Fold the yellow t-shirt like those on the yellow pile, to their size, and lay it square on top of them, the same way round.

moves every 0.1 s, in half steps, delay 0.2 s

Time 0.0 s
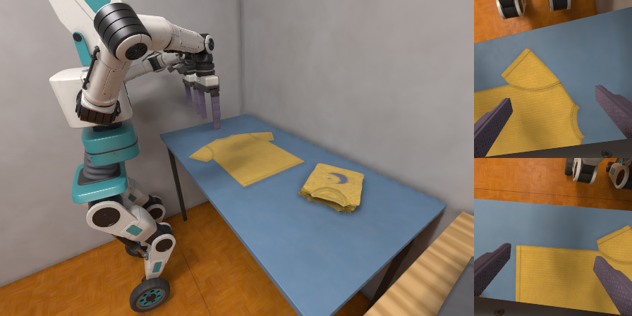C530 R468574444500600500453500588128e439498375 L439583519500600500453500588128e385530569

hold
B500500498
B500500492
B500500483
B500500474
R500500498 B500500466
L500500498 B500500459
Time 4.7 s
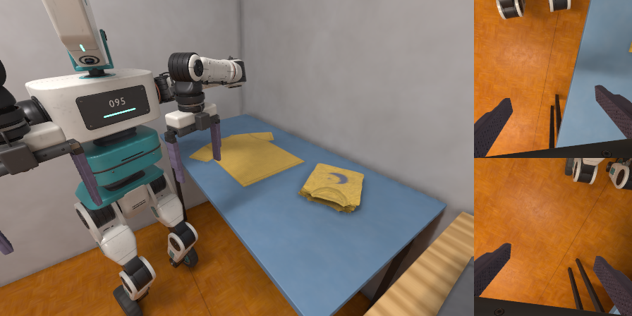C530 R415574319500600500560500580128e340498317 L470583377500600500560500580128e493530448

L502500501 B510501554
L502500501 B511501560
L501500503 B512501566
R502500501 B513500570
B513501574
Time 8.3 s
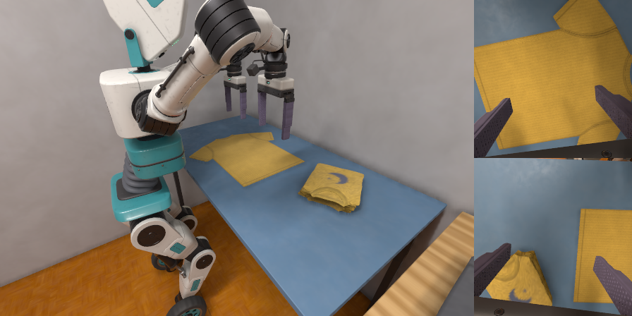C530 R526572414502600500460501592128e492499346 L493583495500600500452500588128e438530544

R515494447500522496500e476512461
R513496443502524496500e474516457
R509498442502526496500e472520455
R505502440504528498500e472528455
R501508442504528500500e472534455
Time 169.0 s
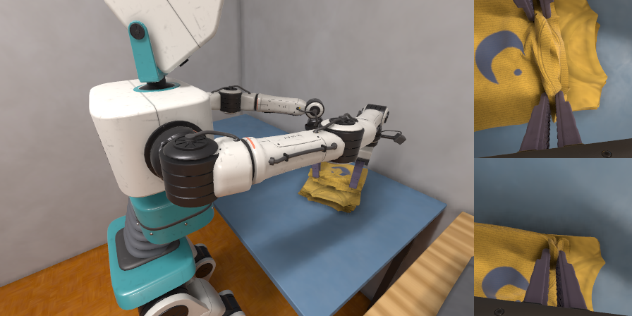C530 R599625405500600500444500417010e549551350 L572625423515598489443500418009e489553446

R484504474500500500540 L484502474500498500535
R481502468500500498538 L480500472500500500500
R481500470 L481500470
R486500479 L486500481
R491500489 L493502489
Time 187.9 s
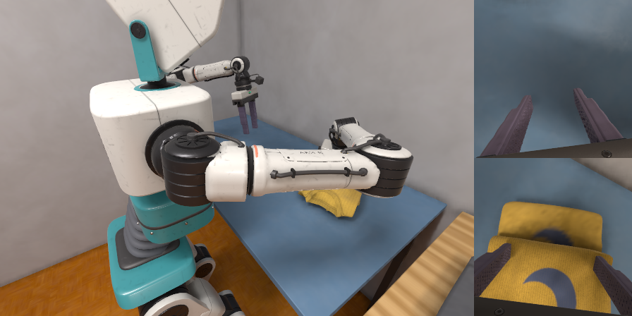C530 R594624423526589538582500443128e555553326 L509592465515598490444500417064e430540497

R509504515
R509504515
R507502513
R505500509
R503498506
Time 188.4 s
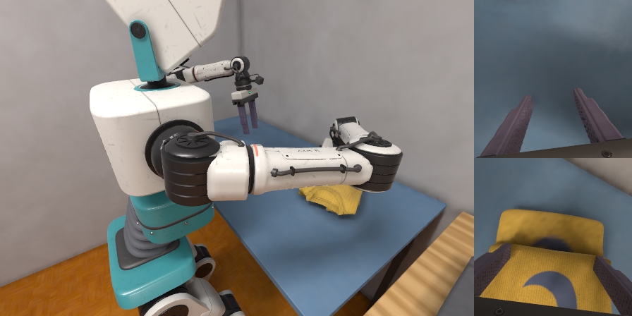C530 R596625427526589538582500443128e554554331 L509592465515598490444500417064e430540497

R504500504
hold
hold
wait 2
R498500496
R497500494
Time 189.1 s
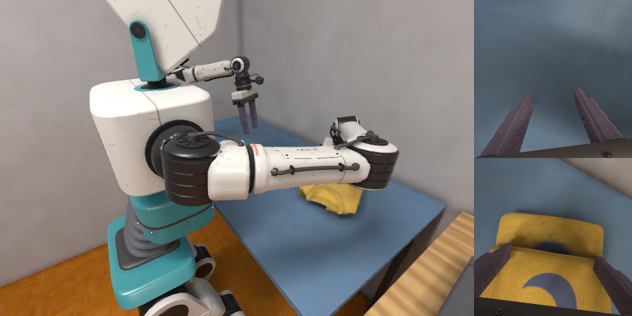C530 R596624428526589538583500443128e554554332 L509592465515598490444500417064e430540497

R493500489
R489502485
R488500481
R488500481
R488500483
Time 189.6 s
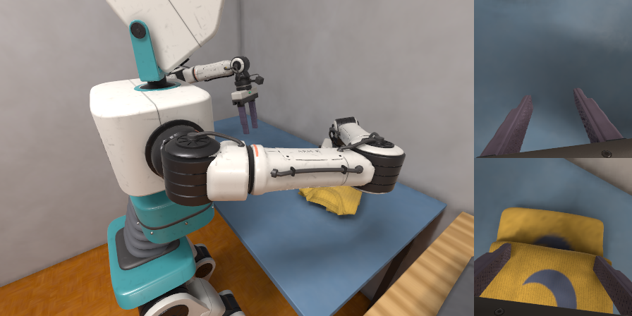C530 R594624424526588539582500443128e555553327 L509592465515598490444500417064e430540497

R489502485
R491500487
R495500491
R496500496
hold
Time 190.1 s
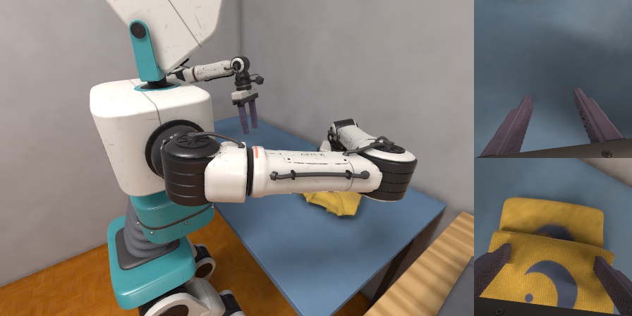C530 R592624421526588539582500443128e555553323 L509592465515598490444500417064e430540497

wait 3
R500502500
R502506502
R502510504
R502510504
R502508504
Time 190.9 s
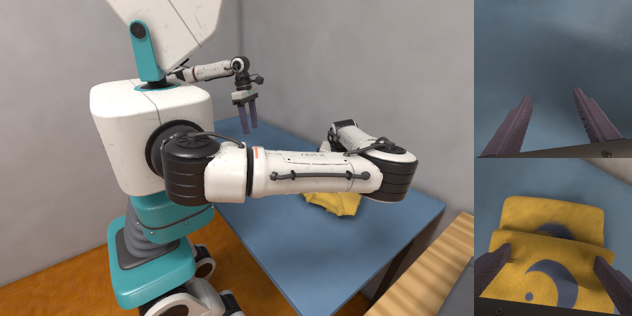C530 R592625421526588539582500443128e555553323 L509592465515598490444500417064e430540497

R502508502
R502510502
R502512502
R504512504
R503514506
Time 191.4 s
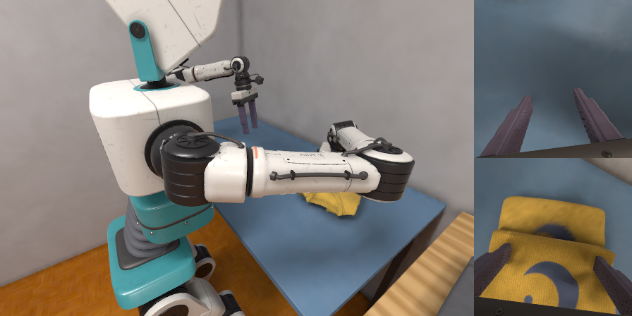C530 R592626421526588539582500443128e555554324 L509592465515598490444500417064e430540497

R505514509
R507514511
R509514513
R509514513
R507514513
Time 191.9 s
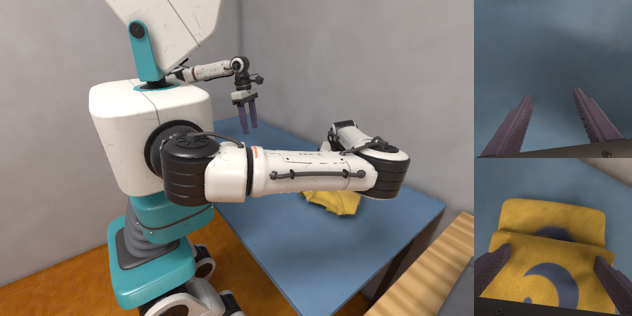C530 R593626423526588539582500443128e555554327 L509592465515598490444500417064e430540497

R507514511
R505514509
R504516504
hold
R502518502
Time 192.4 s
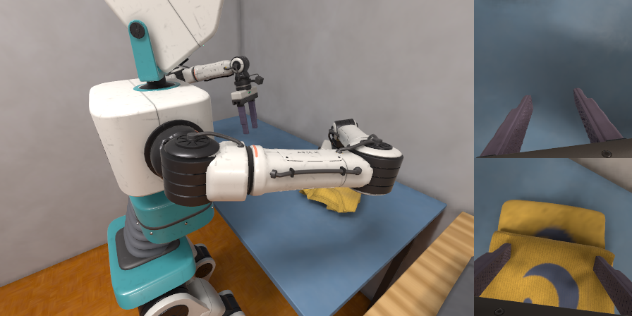C530 R595626426527588539582500443128e555554329 L509592465515598490444500417064e430540497

R502520502
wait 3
R502508500500500502491 L510502501500498500491
R504496498 L518504498500492500500
R510484497500500502500 L527504494500486500500
R514472495500500504500 L531504491498484498491
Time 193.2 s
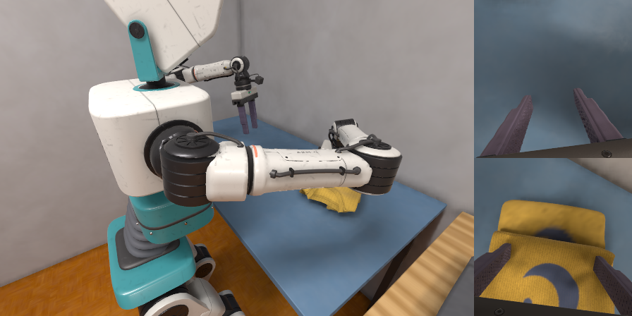C530 R595626426526589539583500444128e555554329 L510592465515598491445500416064e431540497

R519470492500500504491 L539506488498480496500
R521474492 L547508488500476496491
R525480490498500502491 L554510485500472496500
R529486489498500504500 L558512483500470496496
R529490489500500504491 L560514483498470496500e546494482
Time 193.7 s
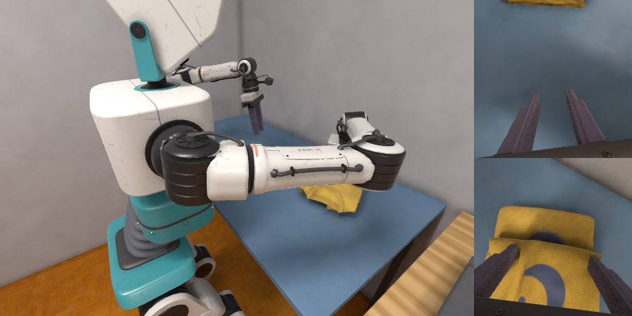C530 R600619424524589538582502444101e555552329 L521593462519598493462501407040e441540494

R531494489 L562514482499470494500
R531498489500500502491 L562514482501468494500
R529502489500500504500 L562518482500468496500
R529506489500500504491 L562518482498470496500
R529510489 L562518482499470494500
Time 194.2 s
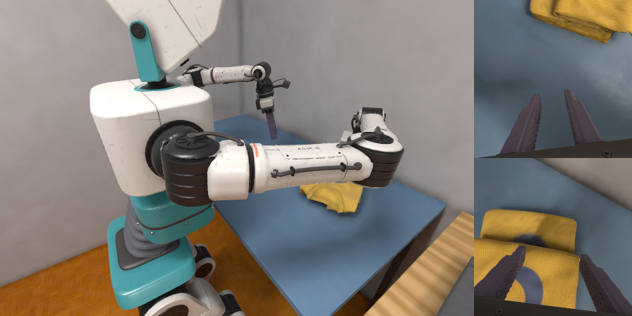C530 R608617421521590538582505444083e554552332 L537597457523597499491501400036e455540488

R525512490500500502491 L560518481501470494500
R523512492500500502500 L558520481501470494500
R519512492498500502491 L556522483501470494500
R512512495498500502500 L556522483500470496500
R506508497500500500491 L554520483500470496500
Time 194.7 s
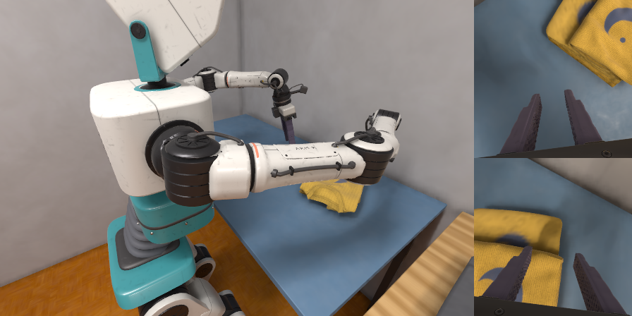C530 R615620418518591537582507444056e553554337 L554603452526596505520500402036e468542478

L552522483499470494500
R500500498500500500491 L550524484499470494500
L545524486501470494500
R500500502 L543522486501468494500
L541522486501468494500
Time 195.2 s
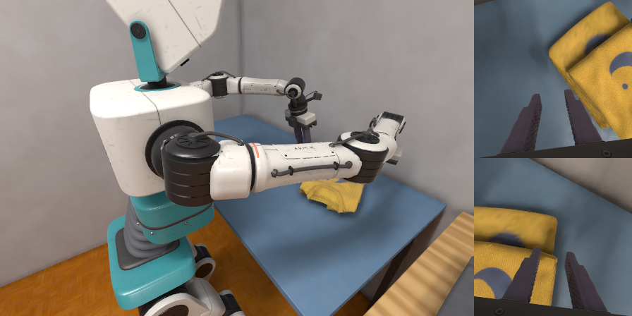C530 R616621417517591537583507444038e553554338 L569610447527595513549498413036e480545465

L535522487500470496500
L531522489500472496500
L527520492501472494500
L523520494501474494500
L517518493498478496500
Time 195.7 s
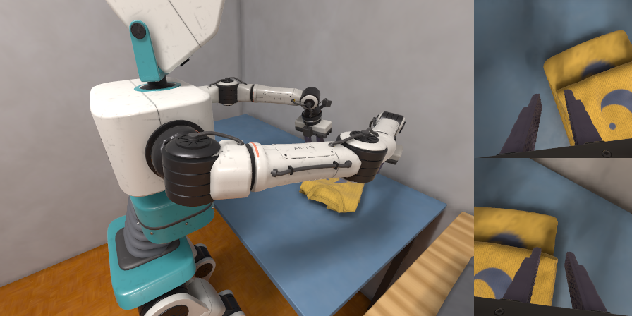C530 R616621418517591537583507444038e553554338 L578615444526594520570496429036e488548450

L513514493500482498500
L508508497500486498500
L504506498500490498500
hold
hold
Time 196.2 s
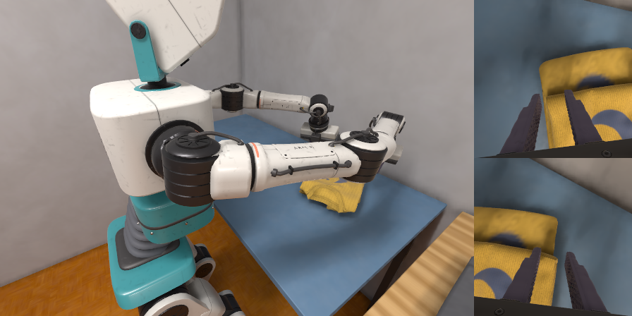C530 R616621417517591537583507444038e553554338 L581619443524594524582493443036e491550441

hold
R500504500 L500506500
R500506502 L500514502
R498508502 L500518502
R498510502 L500518502
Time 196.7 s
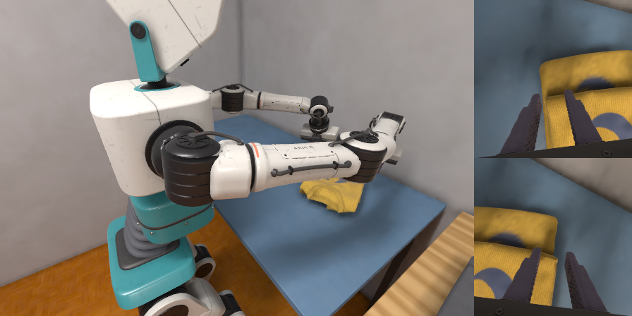C530 R616622418517591537583507444038e553554338 L581621443524594524582493443036e491551440

R498510500 L498516500
R498508502 L498514500500498500500
L500508502
hold
hold
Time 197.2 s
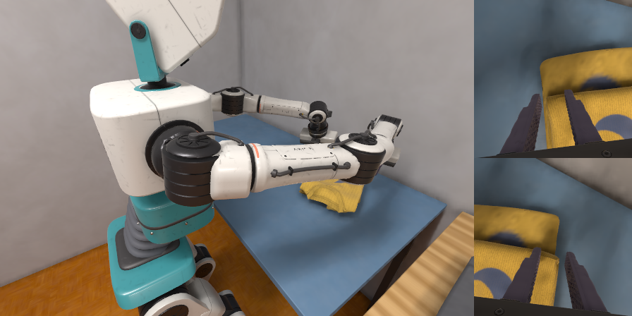C530 R615624418517591537583507444038e553555338 L581624443524594525583493444036e491553440

hold
R502502500 L500502500
R502504502 L500506502
R500506502 L502508502
R500504502 L502508502
R502504502 L502506500
R502506502 L502506502
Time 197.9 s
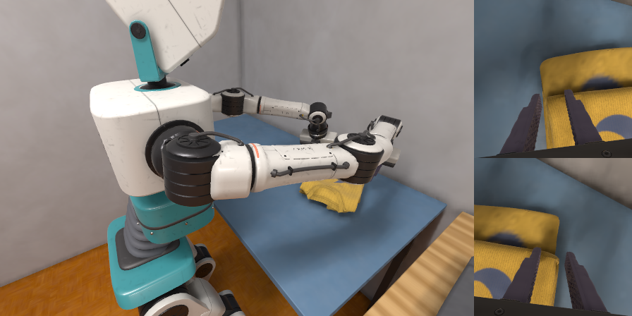C530 R615625418517591537583507444038e552556339 L581625444524594525583493444036e491554439

R500506502 L502508502
R500506502 L502508502
R502506502
hold
R500504502500502500500
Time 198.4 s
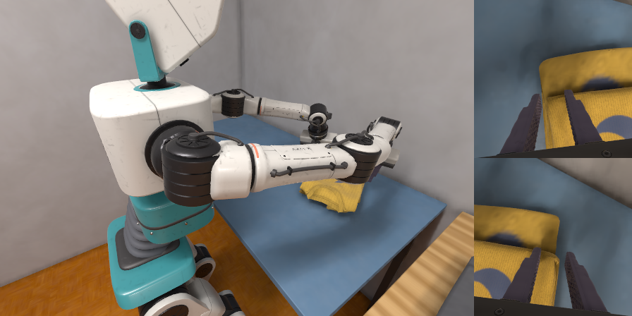C530 R616626419517591537583507444038e552556340 L582626444525594524583493444036e491554438

hold
hold
hold
R500502500500500500497 L500506502502500500497
L502506502
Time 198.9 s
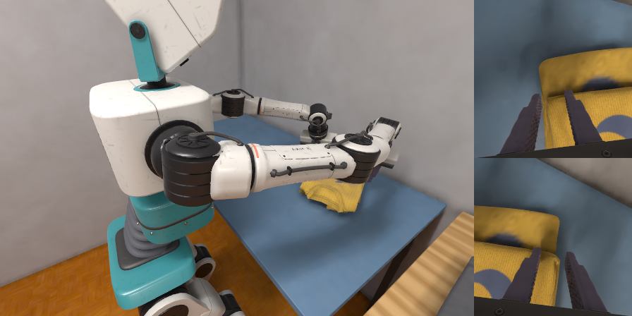C530 R616626419518591537582507443038e552556340 L582626444525594524583493444036e491554438

R500502502 L502506500500500500500
R498502504 L502506498
R496502504500500500497 L504506498
R496502504 L504506498500500502497
R496502504500500500497 L504506496
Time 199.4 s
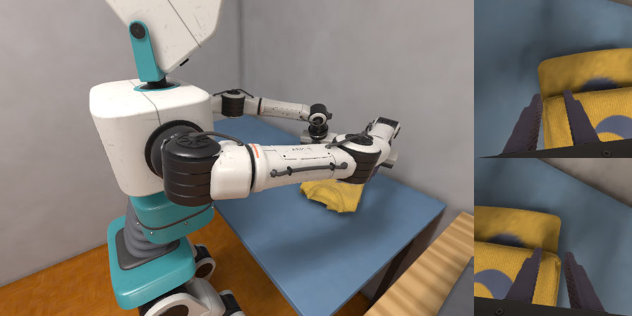C530 R615626419518591537582507443032e552556340 L582626444525594525582493444033e492554437

R496502504 L504506496500500500497
R498504504500500500497 L504506498
L504508498502500500497
R500504502500500500497 L504510498
L502510500500500500497
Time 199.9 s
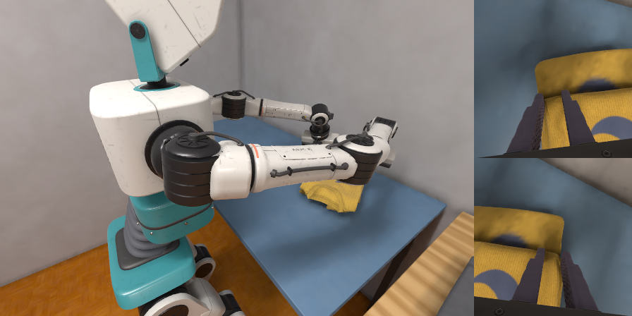C530 R614626420518591537582507443026e552556339 L583626443525594525582493444024e492555432

R502504500500500500497
L500510502500500502497
R502504500500500500497
R502502500 L502502500500500500497
R502502500500500500497
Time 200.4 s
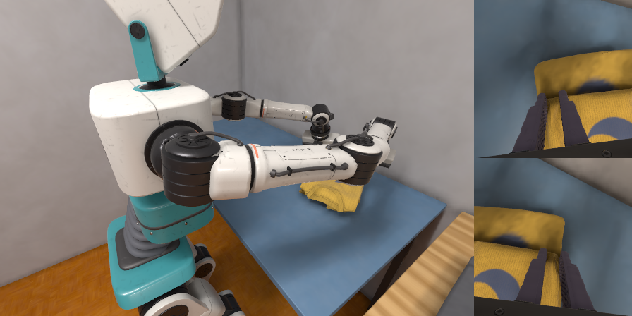C530 R614626420518591538582507443018e552556339 L584626443525594525582493444019e492555431

L500504500500500500497
R500502500500500500497
L500504502500500502497
R500504500500500500497
R500502500500500500495 L500500498500500500495
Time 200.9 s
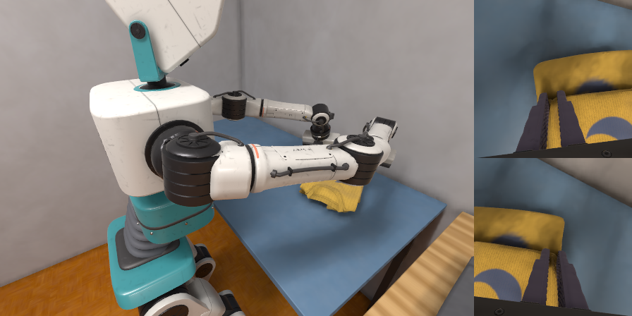C530 R614626420518591538582507443012e552556339 L584626444525594524583492444012e493554431

R500502500500500500496
L500502502500500500497
R502502498500500500497
hold
hold
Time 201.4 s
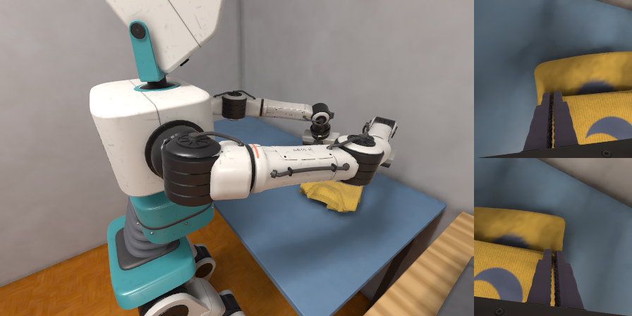C530 R614625420518591538582507444005e552556338 L584626444525594524583492444004e492554432

hold
R504500502500500498500 L505498507501500492500
R504498504504500496500 L505496509501500486500
R505494511507500495500 L503496510500500482500
R507492513509500495500 L505494511500498482500
R509492515509500493500 L507494513499498486500
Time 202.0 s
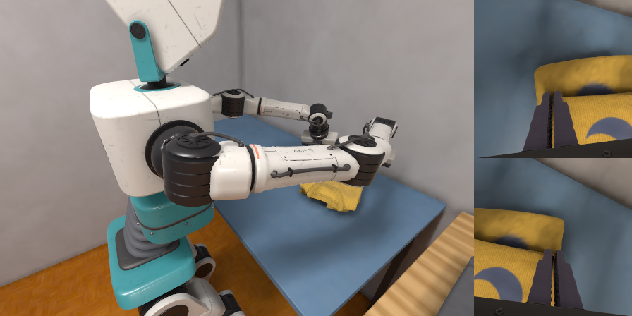C530 R614625421520589540582507444005e553557337 L585625445534591525582485444004e490554445

R510494517509500493500 L507494513499500492500
R510498517509502495500 L509496515501500494500
R510500519509502495500 L509498515501500494500
R510500517507500495500 L509500515501500494500
R510498517506500497500 L509500515499500494500
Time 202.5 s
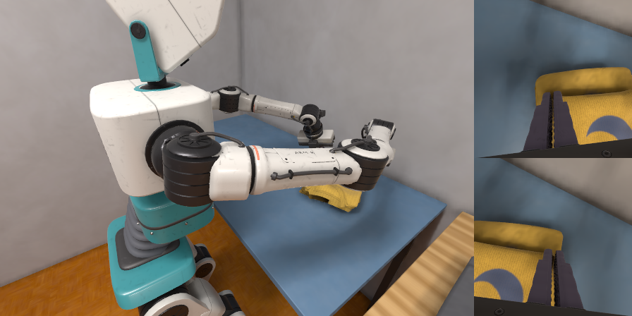C530 R617624425525585546582507443005e553558336 L587624448541588525581478445004e487554451

R510498519506500497500 L509502515499500494500
R508500519507500495500 L509502515501500494500
R509502517507500495500 L509500515501498494500
R511502515506500497500 L509500515501498494500
R509500515506500497500 L509500513
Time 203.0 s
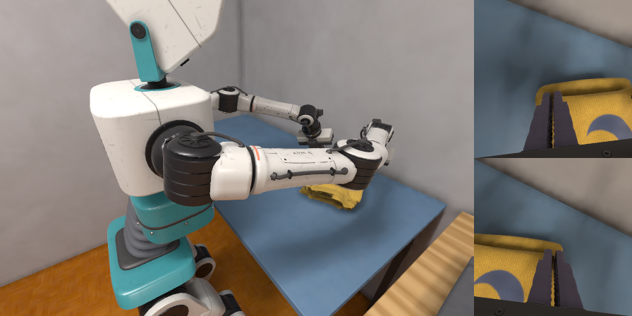C530 R619623430528581551582506444005e552559339 L589624452545586525580474445004e486555453

R507500515504500496500 L507500513500500496500
R507500511 L505500509500500496500
R505500509502502498500 L503502506
L502500502
hold
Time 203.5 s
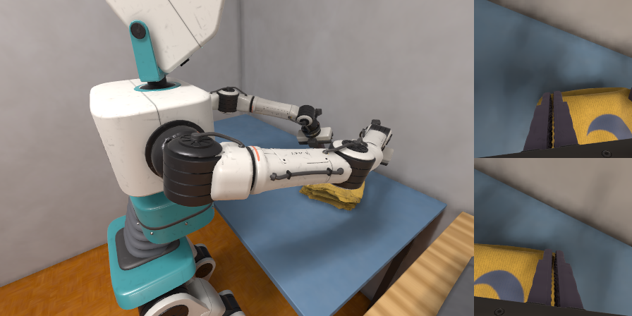C530 R622623434531578554582507444005e551560342 L591624456548584526579471446004e486555454

hold
R500500500
L502502502498500498500
R502500502502498498500 L502502504498498496500
R503500506504498498500 L501502506
R505500509506500497500 L503502508500500496500
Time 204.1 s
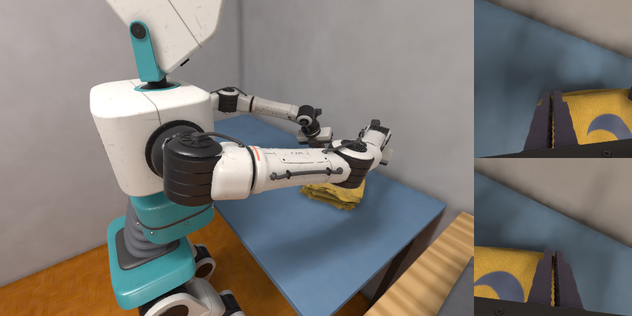C530 R622623434531578554582507443005e551561342 L591624456549583525579470446004e485555455

R505502511506500497500 L505500511500500496500
R505502511504500496500 L505500511
R505500509504500498500 L505500511502498498500
R504500504 L504502504
hold
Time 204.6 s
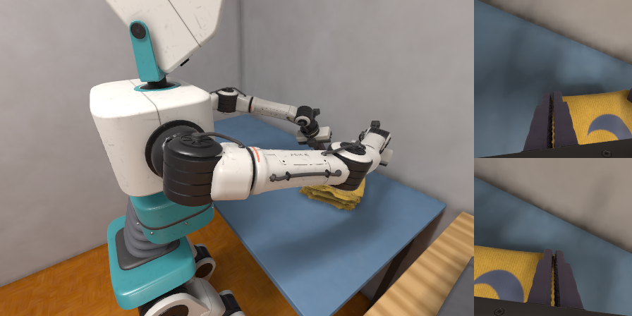C530 R623623436533574558583507444005e550562343 L592624458551582526578468447004e485556455

hold
hold
R500500500500500500534 L500500500500500500534
hold
hold
hold
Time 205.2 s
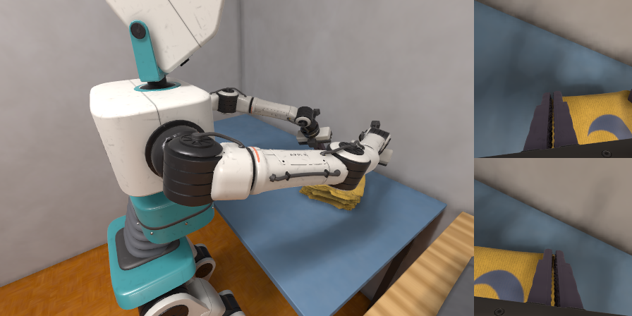C530 R623624436533574559583507444005e550562343 L592624459551582527579468447014e485556455

hold
hold
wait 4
L500498500
R500492498 L498490500
R501482494 L494480499
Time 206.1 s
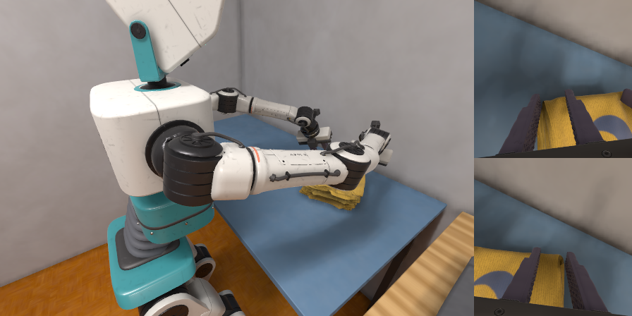C530 R623624436533574559583507444039e550562343 L592624459551582527579468447038e485556455

R501472488 L488470497
R497466484 L484464495
R496462478 L481460488
R492460473 L479460484
R489460467 L476458480
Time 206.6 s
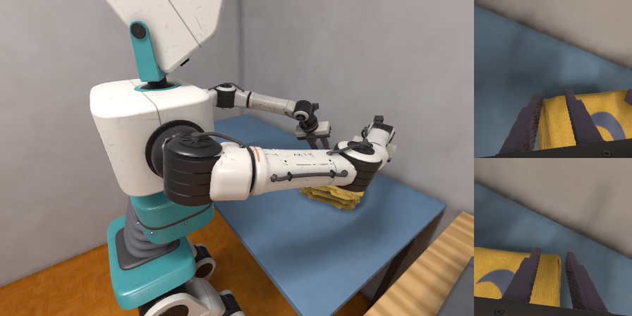C530 R623616433533574559583507444039e553558336 L589616457551582527578468447038e483551460

R489460465 L472460475
R487466469 L474466476
R488474475 L480474480
R493486485 L489486489
hold
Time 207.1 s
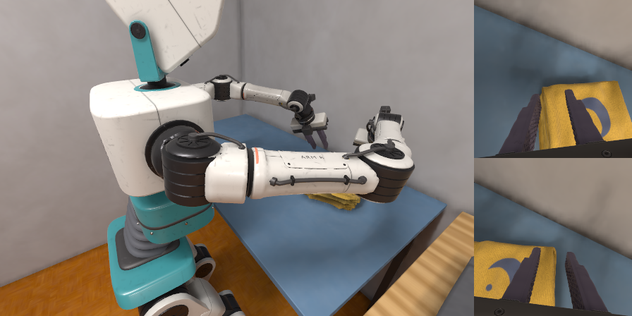C530 R620606424533574559583507444039e555554323 L582606451552581527578468447038e480545465

R500500500500500500500
hold
R500500500
R500500500500500500540 L500500500500500500540
R496500498498500500540 L494498501500502500540
R493498493498500500540 L488492501500504502540
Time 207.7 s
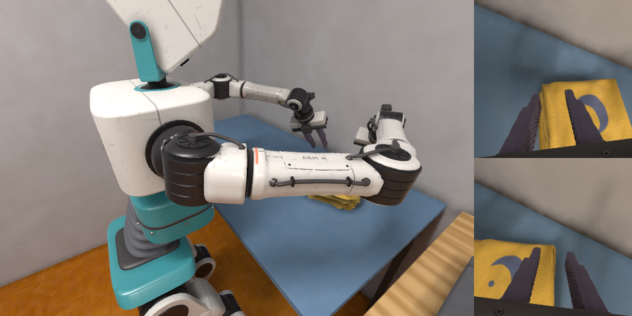C530 R620606424533574559583507444039e555553322 L582606451551582527579468447038e480545465

R487494487496500502540 L478486502497506506540
R482490482496500502540 L467484505497508508540
R476488482494500501540 L457484506497510508540
R472490479494500503540 L451482508497512510540
R470490479494498503540 L447480509497512512527
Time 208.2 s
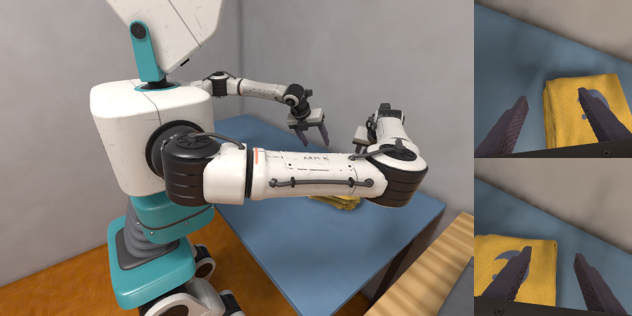C530 R616604421533576556582506444079e556551317 L576603452549584523577470443090e475542471

R470492479492498503540 L443482511499512512500
R468492479492500503540 L437484512499512510500e459480536
R464494481492500503533 L434484516497512510500
R462494480492500501500 L430482518497512512500
R462494480494500501500 L426484519497512512500
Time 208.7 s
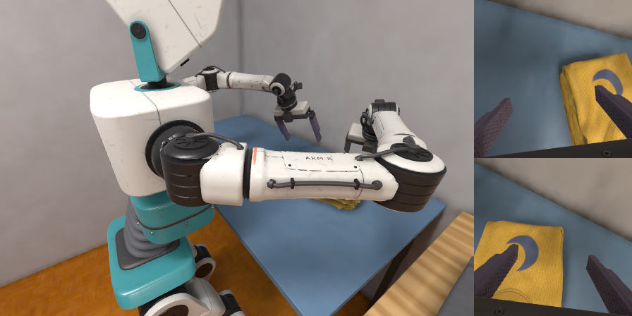C530 R608602415531580551583504444119e556548312 L560598455544588516572476435128e464538482

R460494480494500503500 L422484521497512512500
R458494478492500503500 L418486523497512512500
R458496480492498503500 L415488524497512512500
R455498482494498503500 L411488526497512512500
R453498482494500503500 L407488526497512512500
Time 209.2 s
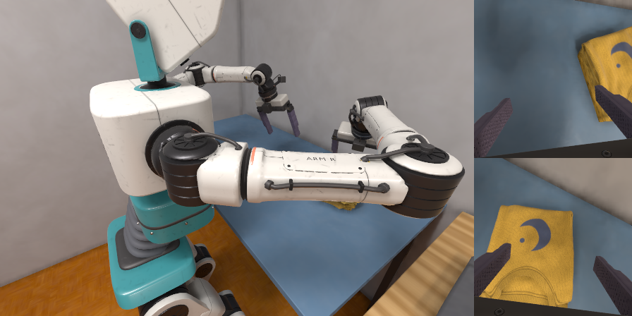C530 R597600409530584546583502444128e555545306 L539593460537593509566481427128e447536492

R453498482492500503500e497484488 L407488528497512512500
R455498484492500503500 L411492528499510510500
R459500486494500503500 L419494525499510510500e433498512
R469500489 L438494520497508508500e445496507
R481500492498500502500 L457496514497504506500
